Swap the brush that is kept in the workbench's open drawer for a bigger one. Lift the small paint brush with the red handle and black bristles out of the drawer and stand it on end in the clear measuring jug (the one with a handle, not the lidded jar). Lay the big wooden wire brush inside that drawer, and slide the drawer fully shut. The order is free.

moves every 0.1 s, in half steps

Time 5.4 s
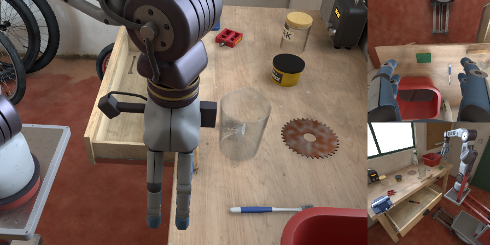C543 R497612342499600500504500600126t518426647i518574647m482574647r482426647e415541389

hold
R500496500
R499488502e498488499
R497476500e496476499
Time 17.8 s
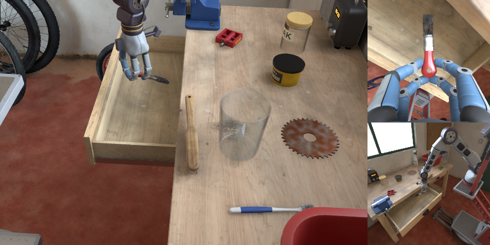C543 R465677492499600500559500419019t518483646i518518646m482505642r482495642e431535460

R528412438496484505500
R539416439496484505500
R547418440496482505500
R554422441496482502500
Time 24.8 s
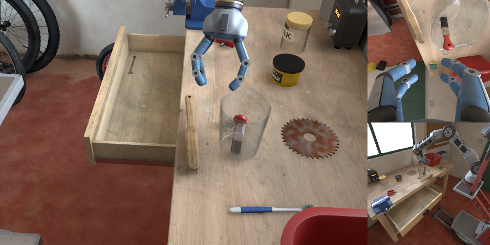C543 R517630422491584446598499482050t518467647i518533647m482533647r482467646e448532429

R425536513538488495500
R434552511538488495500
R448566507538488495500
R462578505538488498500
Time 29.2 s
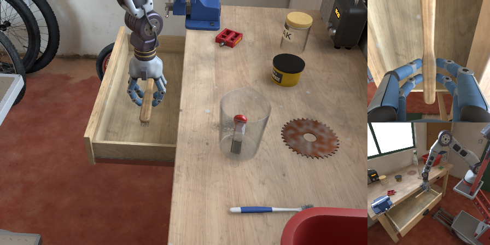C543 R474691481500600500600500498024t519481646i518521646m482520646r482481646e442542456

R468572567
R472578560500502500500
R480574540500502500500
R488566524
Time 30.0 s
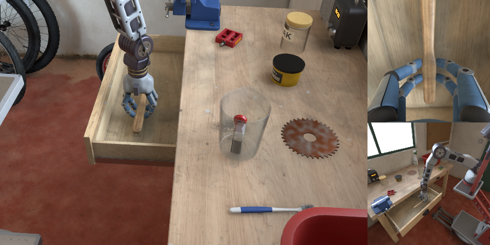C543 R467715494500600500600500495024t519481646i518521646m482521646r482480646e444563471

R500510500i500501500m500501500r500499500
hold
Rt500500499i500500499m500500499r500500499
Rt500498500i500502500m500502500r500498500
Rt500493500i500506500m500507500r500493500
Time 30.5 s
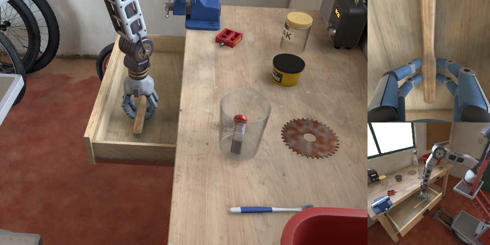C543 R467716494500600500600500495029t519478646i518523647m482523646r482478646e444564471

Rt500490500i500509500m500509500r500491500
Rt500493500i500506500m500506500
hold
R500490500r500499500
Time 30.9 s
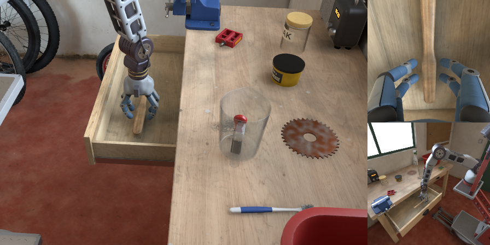C543 R467716494500600500600500495045t519469646i518531647m482531647r482469646e444564471

R500472500
R497448500498492499500
R493426499497478500500
R477414497493462499500
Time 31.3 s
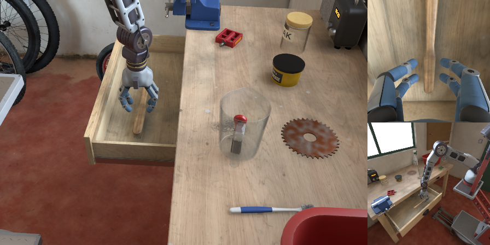C543 R466706494500600499600500503045t519469646i518531647m482531647r482469646e441556469

R455410492490450500500
R430420491488442498500
R411438489490440497500
R397462490490438497500
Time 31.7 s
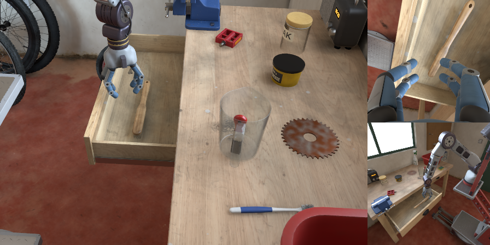C543 R453690492504600493591499542046t519469646i518531647m482531647r482469646e428539468

R390482492491438495500
R390500498491442492500
R395512502492444494500
R406524508494448495500
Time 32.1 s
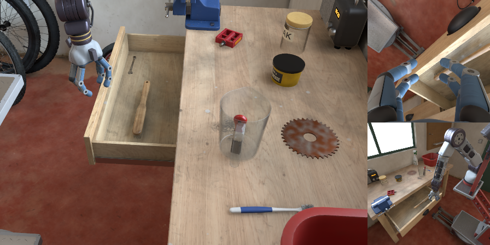C543 R431688490512599491565499576046t519469646i518531647m482531647r482469646e412535474

R420532509494454495500
R435540514497460495500
R446546515498462493500
R465554518498462493500
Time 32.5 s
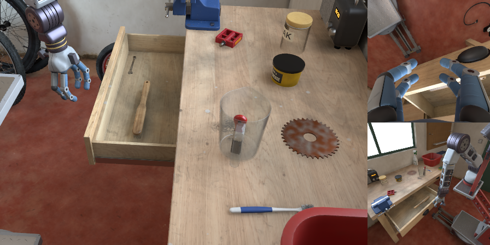C543 R416696493519598492538500592046t519469646i518531647m482531647r482469647e400541485

R488560518498460493500
R519560515499460494500
R546554510499462494500
R561540504501472496500
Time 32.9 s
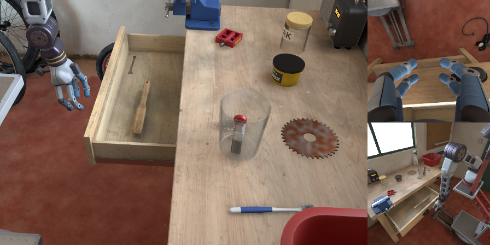C543 R419709495525597497511500599046t519469646i518531647m482531647r482469646e402553492

R560522500500486497500
R559508497499496492500
R565504496498500483500
R582502495499500473500
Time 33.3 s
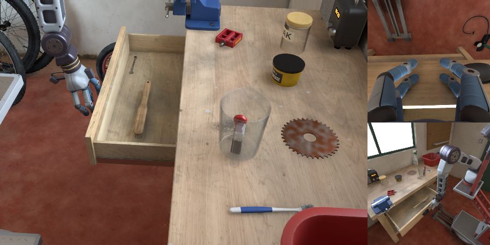C543 R430712495530595498504500600046t519469646i518531647m482531646r482470646e409557491

R605504495499500466500
R612504496499502463500
R613504494498502462500r500498501
R616502494497502459500
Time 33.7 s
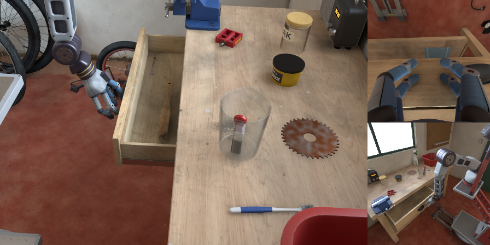C543 R450714494551586498504500600046t519469646i518531647m482532646r482470646e416565491

R616500494499502460500
R614500493499502460500m500498501
R614502493498502462500r500497501
R616502494498502462500
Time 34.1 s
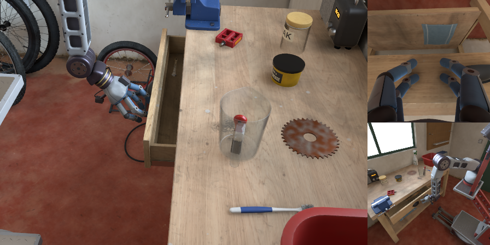C543 R472715493572569497504501600046t519469646i518531647m482532646r482470646e424576491

R616500494499502463500
R614500493499502466500m500498501r500497501
R609498493500502472500
R596496493499502479500r500496501
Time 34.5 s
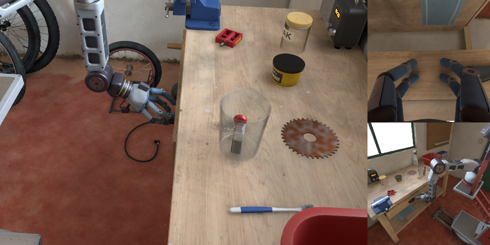C543 R493716493586551496504501600046t519469646i518531647m482531647r482470646e434589487

R576494495502502488500
R561494495
R551494495
R542494496
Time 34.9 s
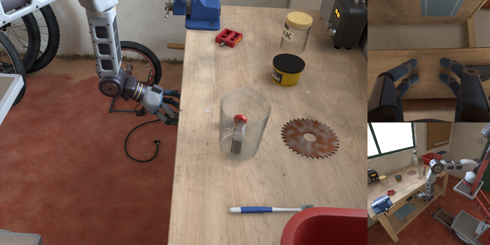C543 R503716492588547497503500600046t519469646i518531647m482531647r482470646e440592483

hold
R520494498
Rr500496502
hold
R520494498r500495502
R525494497
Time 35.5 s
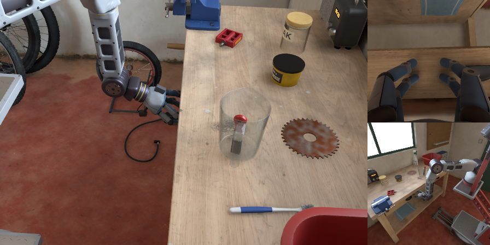C543 R505716492588547497503500600046t519469646i518531647m482531647r482470646e440592483

R528494497m500499500
R528494497
R528494497r500494502
R530494498
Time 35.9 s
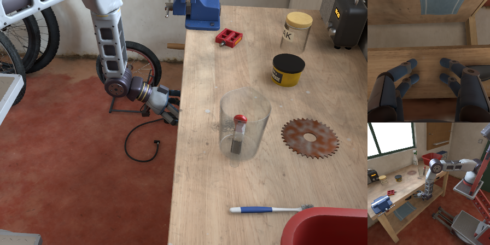C543 R507716492588547497504500600046t519469646i518531647m482531646r482470646e442592482

R528494497r500493502
R528492497
R533492498m500498501r500493502
R538492498r500492502
R500500500500500500500
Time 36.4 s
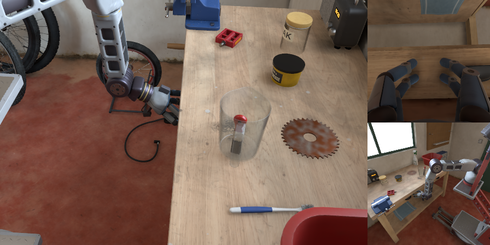C543 R508716492588547497504500600046t519469646i518531647m482531645r482470645e442593481

Rm500498502
Rr500494502
Rm500501500r500500501
Rm500501500
Rr500501500
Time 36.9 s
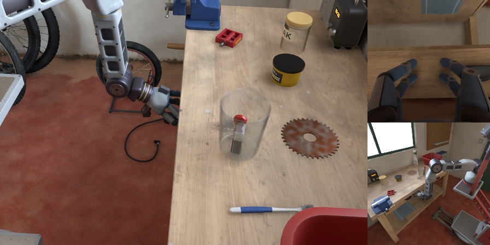C543 R508716492588547496504500600046t519469646i518531647m482531647r482466647e442593481

R494500501r500502500
R473500501
R445498504t500496500i500504500m500504500r500499500
R421494508t500493501i500507500m500507500r500495500
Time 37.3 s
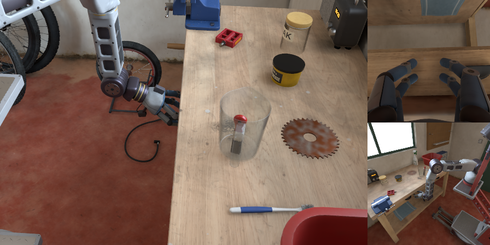C543 R502715492588547496504500600047t519469646i518531647m482532647r482467647e439592484

R410492506t500490500i500510500m500510500r500491499
R404488507t500491500i500509500m500509500r500491500
R407484506
R414482504r500497500
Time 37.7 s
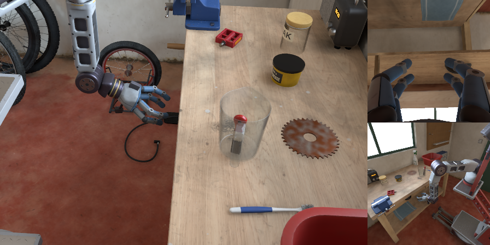C543 R483713493588547497504500600068t519458647i518542647m482542647r482458647e426588492

R429482504
R448486504
R469492503
hold
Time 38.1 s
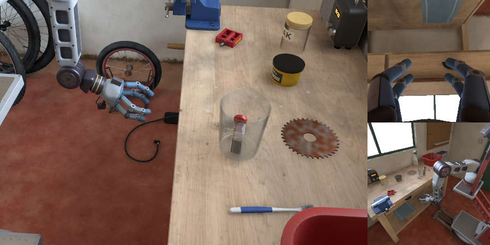C543 R471710493588547496504500600070t519457647i518542647m482543647r482457647e417585497

R498500499
R500500500
R500500500
hold
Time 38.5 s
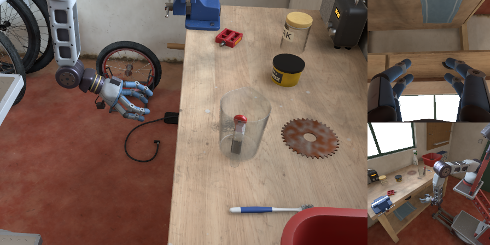C543 R471710493588547496504500600070t519457647i518542647m482543647r482457647e416585497

hold
hold
hold
hold
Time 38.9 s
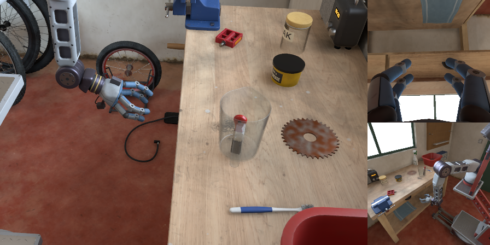C543 R471710493588547496504500600070t519457647i518542647m482543647r482457647e416585497

done
